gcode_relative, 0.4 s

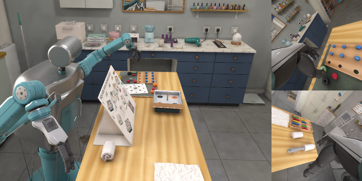R 465 -553 1072, 0 0 -100, 87 -50 0, 96, tips 15 -12 123, 21 106 124, 4 106 125. L 375 712 960, 0 0 -100, -37 -93 0, 52, tips 15 -13 124, 24 -80 126, 6 -80 125. Base. Camera 836 -1047 1588, -23 87 -44, 97 26 1

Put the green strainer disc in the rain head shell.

T2 G91 G1 X-26.6 Y33.0 Z-39.5 A-0.2 B0.1 C15.9 S52.0
